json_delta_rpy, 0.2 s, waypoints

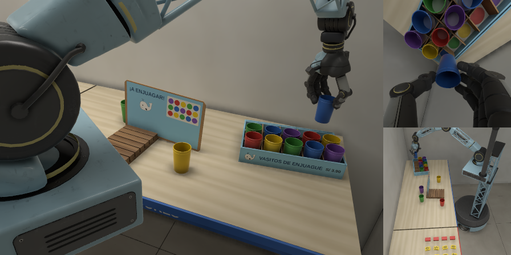R 978 79 212, 25 -6 -97, 21 98 -1, 50, tips 0 -36 176, 30 31 177, 0 37 178, -30 31 177. Base. Camera 47 -386 584, 53 70 -49, 82 -58 5

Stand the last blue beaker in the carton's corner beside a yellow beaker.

{"arm": {"position": {"x": 21.0, "y": -15.0, "z": -7.9}, "rotation": {"roll": 0.3, "pitch": -0.5, "yaw": 8.8}, "grip": 0.23, "thumb": {"thumb_x": 0.0, "thumb_y": 6.9, "thumb_z": -1.0}, "index": {"index_x": 0.0, "index_y": -1.0, "index_z": 0.0}, "middle": {"middle_x": 0.0, "middle_y": -8.5, "middle_z": -1.8}, "ring": {"ring_x": 0.0, "ring_y": -0.2, "ring_z": -0.4}}}
